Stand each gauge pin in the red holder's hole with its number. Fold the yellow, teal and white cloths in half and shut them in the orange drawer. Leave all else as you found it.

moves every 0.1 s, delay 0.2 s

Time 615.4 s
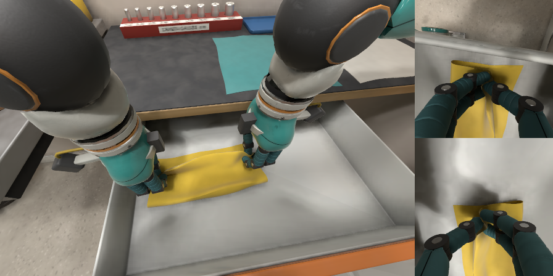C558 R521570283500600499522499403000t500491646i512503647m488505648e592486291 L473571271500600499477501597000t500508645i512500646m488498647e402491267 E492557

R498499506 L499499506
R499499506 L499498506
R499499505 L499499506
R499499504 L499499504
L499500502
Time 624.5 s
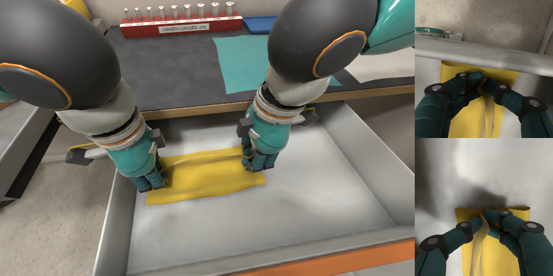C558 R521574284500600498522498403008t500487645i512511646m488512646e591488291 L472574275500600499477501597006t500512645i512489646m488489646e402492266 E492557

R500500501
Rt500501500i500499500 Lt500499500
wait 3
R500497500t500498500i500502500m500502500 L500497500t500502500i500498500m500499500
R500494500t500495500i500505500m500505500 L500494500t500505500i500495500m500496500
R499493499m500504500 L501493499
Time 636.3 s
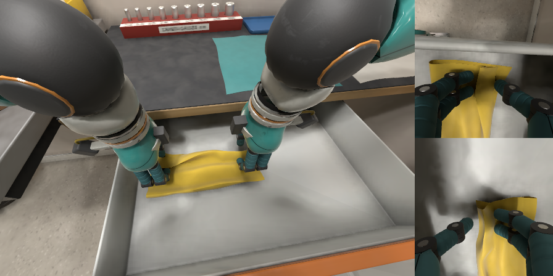C558 R518572286498599510514511402027t500477645i512521647m488521646e589489291 L473573280499599510486489599026t500522646i512479647m488479646e403492267 E492557

Rt500505500i500495500m500495500 Lt500495500i500505500m500504500
Rt500505500i500495500m500495500 Lt500495500i500505500m500504500
Rt500505500i500495500m500495500 Lt500495500i500505500m500504500
Rt500505500i500495500m500495500 Lt500495500i500505500m500504500
Rt500505500i500495500m500495500 Lt500495500i500505500m500504500
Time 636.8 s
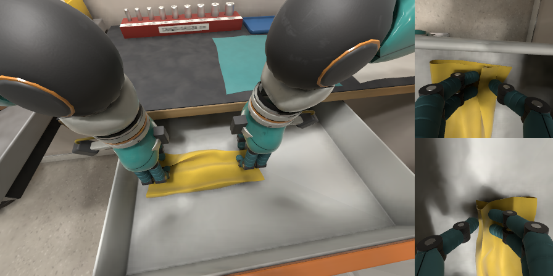C558 R518572286498599510514511402012t500485645i512514647m488514647e589489291 L473573280499599510487489599012t500514646i512486647m488485646e403492267 E492557

Rt500505500i500495500m500495500 Lt500495500i500505500m500504500
Rt500505500i500495500m500495500 Lt500495500i500505500m500504500
Rt500505500i500495500m500495500 Lt500495500i500505500m500504500
Rt500506500i500494500m500494500 Lt500495500i500505500m500504500
Rt500502499i500493499m500493499 Lt500495500i500506500m500505500
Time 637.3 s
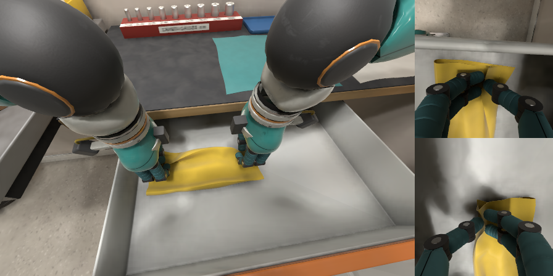C558 R518572286498599510514511402000t500491646i512508647m488508647e589489291 L473573280499599510487489599000t500507646i512493647m488490646e403492267 E492557

Rt500509496i500492497m500492497 Li500506499m500505500
Rt500523488i500482491m500482491 Lm500505500
Rt500534478i500474484m500474484 Lm500506500
Rt500536475i500472482m500471482 Lt500486492i500512494m500510495
Ri500472483 Lt500474483i500521488m500518489
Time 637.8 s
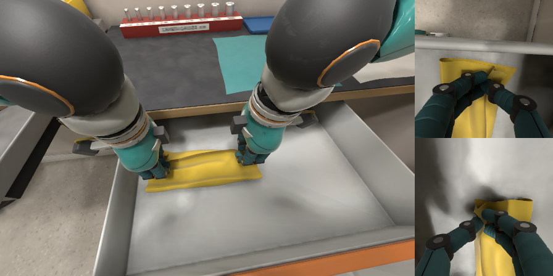C558 R518572286498599510514511402000t500492647i512505648m488505648e589489291 L473573280499599510487489599000t500504647i512497648m488495647e403492267 E492557

Lt500466474i500528482m500526483
Rm500473484 Lt500468476m500524485
Lt500470478
Lt500479483i500518488m500517489
Lt500482486i500515491m500514491
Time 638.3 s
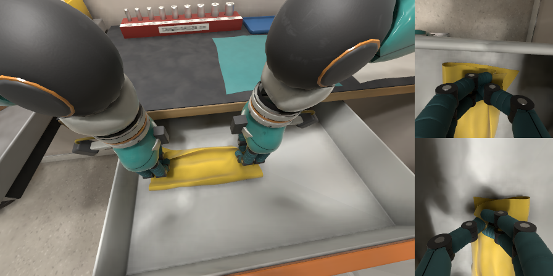C558 R518572286498599510514510402000t500494646i512504647m488504647e589489291 L473573280499599510487489599000t500493641i512506643m488504643e403492267 E492557

hold
Lt500484488
Lt500485488
hold
hold
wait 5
